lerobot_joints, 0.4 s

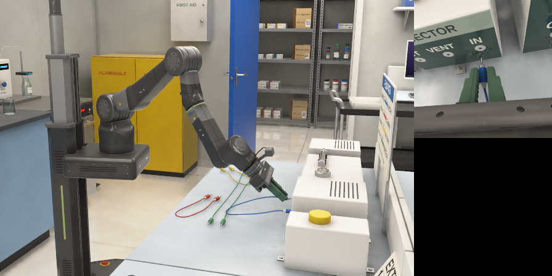R joints 35 68 73 -85 -26 -107, 726 -357 59, 73 1 -68, -16 -97 -20, 12. Torso joints 481. Base. Camera 637 -1873 598, -10 97 -22, 99 11 1
{"j1.pos": 35.0, "j2.pos": 68.4, "j3.pos": 73.2, "j4.pos": -84.7, "j5.pos": -25.6, "j6.pos": -106.7, "grip.pos": 11, "t1.pos": 481.0, "forward.pos": 0.0, "left.pos": 0.0, "turn_left.pos": 0.0}

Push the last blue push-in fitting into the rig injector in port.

{"j1.pos": 34.6, "j2.pos": 69.3, "j3.pos": 71.1, "j4.pos": -86.2, "j5.pos": -25.2, "j6.pos": -104.9, "grip.pos": 0, "t1.pos": 481.0, "forward.pos": 0.0, "left.pos": 0.0, "turn_left.pos": 0.0}
